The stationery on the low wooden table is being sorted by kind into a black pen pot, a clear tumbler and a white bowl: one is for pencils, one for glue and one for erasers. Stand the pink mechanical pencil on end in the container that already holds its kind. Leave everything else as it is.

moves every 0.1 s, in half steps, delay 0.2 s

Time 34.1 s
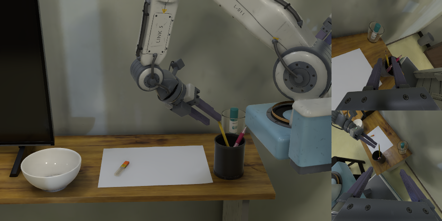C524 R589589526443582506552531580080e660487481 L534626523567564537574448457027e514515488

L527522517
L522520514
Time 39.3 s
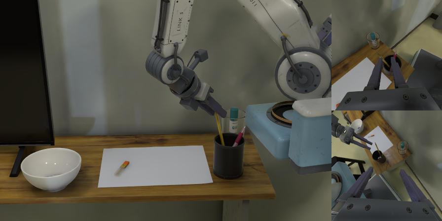C524 R589589526443582506552531580080e660487481 L536618516554567550574490434024e522505478

L531518488502524513500
L531522495502524513500
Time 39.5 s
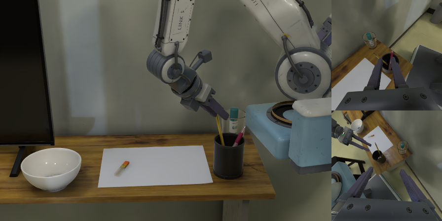C524 R589589526443582506552531580080e660487481 L538618514555569547570493429024e523504477

L530524504503522511500
L530526509504520509500
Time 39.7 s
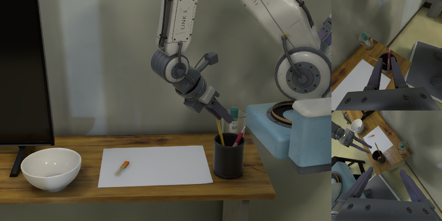C524 R589589526443582506552531580080e660487481 L541620513556571543564496424024e523504478

L523522509
L515514507
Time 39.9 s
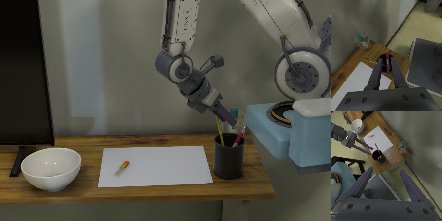C524 R589589526443582506552531580080e660487481 L543622513556572540559499419024e523504480

hold
hold
